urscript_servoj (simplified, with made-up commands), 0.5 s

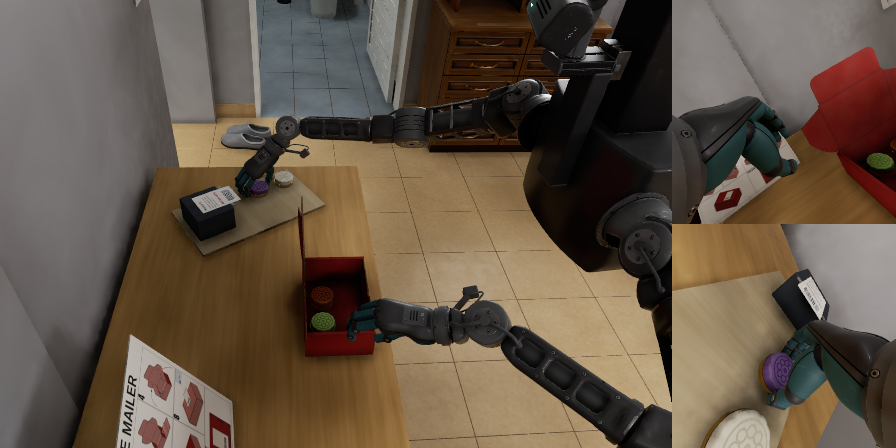R joints 45 39 -21 42 66 -53 -66, 680 -538 25, 15 -23 -96, 82 57 -1, 66, tips 15 6 124, 21 87 125, 3 88 125, -12 87 122. L joints 26 73 -39 135 19 -38 64, 513 192 235, 47 -28 -84, -82 23 -53, 39, tips 15 -20 124, 21 -74 125, 4 -74 125, -12 -75 122. Torso joints 280. Base. Camera 710 764 1017, -16 -73 -66, -98 18 5
right: servoj([0.7910, 0.6818, -0.3671, 0.7258, 1.1557, -0.9276, -1.1463])
right: rq_move(80)
right: set_thumb([0.015, 0.006, 0.124])
right: set_index([0.021, 0.087, 0.125])
right: set_middle([0.003, 0.088, 0.125])
right: set_ring([-0.012, 0.087, 0.122])
left: servoj([0.4507, 1.2687, -0.6796, 2.3574, 0.3370, -0.6710, 1.1122])
left: rq_move(150)
left: set_thumb([0.015, -0.020, 0.124])
left: set_index([0.021, -0.074, 0.125])
left: set_middle([0.004, -0.074, 0.125])
left: set_ring([-0.012, -0.075, 0.122])
set_torso([0.280])
set_base([0.000, 0.000, 0.0000])

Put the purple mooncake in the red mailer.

right: servoj([0.7907, 0.6811, -0.3697, 0.7210, 1.1517, -0.9272, -1.1463])
right: rq_move(106)
right: set_thumb([0.015, 0.010, 0.124])
right: set_index([0.021, 0.081, 0.125])
right: set_middle([0.004, 0.080, 0.125])
right: set_ring([-0.012, 0.080, 0.122])
left: servoj([0.4494, 1.2699, -0.6791, 2.3592, 0.3365, -0.6715, 1.1138])
left: set_index([0.021, -0.075, 0.125])
